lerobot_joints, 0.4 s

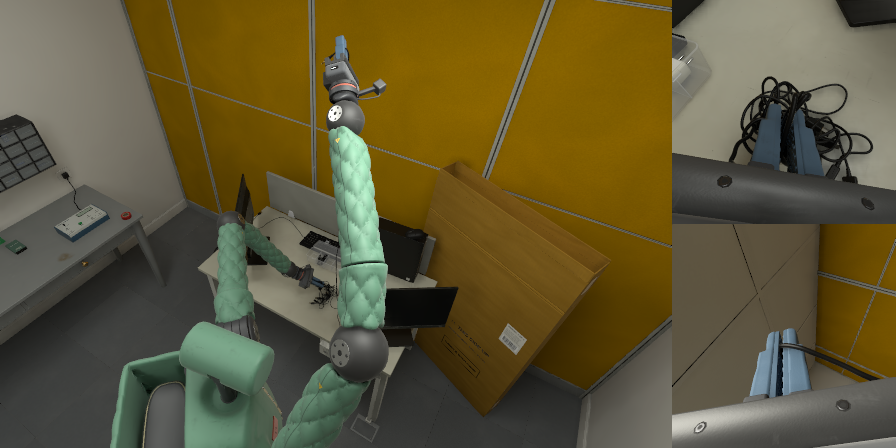R joints 148 -9 -77 53 11 -4 14, 461 485 1464, 15 84 53, 49 40 -78, 2. L joints 8 95 -70 91 58 34 6, 485 808 91, 80 -26 -54, -43 -88 -22, 8. Torso joints 827. Camera 199 -455 1793, 20 69 -69, 97 -25 3
{"right_j1.pos": 147.7, "right_j2.pos": -9.3, "right_j3.pos": -77.0, "right_j4.pos": 52.7, "right_j5.pos": 10.7, "right_j6.pos": -3.9, "right_j7.pos": 13.6, "right_grip.pos": 2, "left_j1.pos": 8.1, "left_j2.pos": 94.8, "left_j3.pos": -70.3, "left_j4.pos": 90.7, "left_j5.pos": 57.6, "left_j6.pos": 33.7, "left_j7.pos": 5.8, "left_grip.pos": 7, "t1.pos": 827.2}

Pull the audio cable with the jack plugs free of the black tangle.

{"right_j1.pos": 147.7, "right_j2.pos": -9.6, "right_j3.pos": -76.9, "right_j4.pos": 52.4, "right_j5.pos": 10.6, "right_j6.pos": -3.9, "right_j7.pos": 13.6, "right_grip.pos": 0, "left_j1.pos": 8.2, "left_j2.pos": 94.9, "left_j3.pos": -70.6, "left_j4.pos": 90.9, "left_j5.pos": 59.4, "left_j6.pos": 33.7, "left_j7.pos": 4.4, "left_grip.pos": 6, "t1.pos": 827.3}
